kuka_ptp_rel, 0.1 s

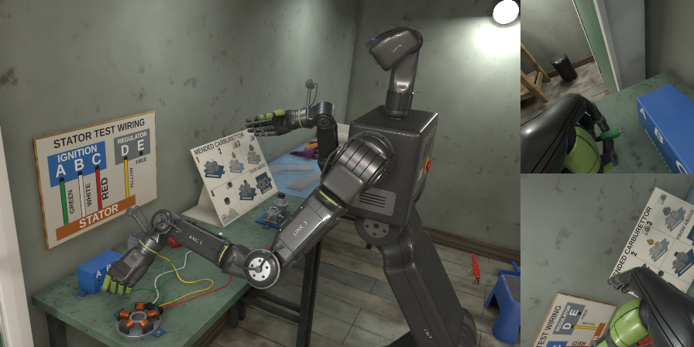R joints 41 16 -34 142 2 -100 139, 469 -58 1188, 68 73 -7, 66 -66 -36, 96, tips 15 -12 123, 21 106 124, 4 106 125, -13 107 122, -28 104 102. L joints 27 23 -7 74 -14 -81 97, 567 457 808, 36 0 -93, 0 -100 0, 2, tips 18 -34 106, 18 -57 108, 7 -45 63, -10 -43 56, -21 -42 51. Torso joints 449. Base. Camera -193 1130 1511, 44 -83 -35, -87 -49 6

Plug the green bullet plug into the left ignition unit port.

L: GRIP(0.0)
L: SET_middle({middle_x 0.0, middle_y 1.0, middle_z 0.0})
L: SET_ring({ring_x 0.0, ring_y 0.0, ring_z 1.0})
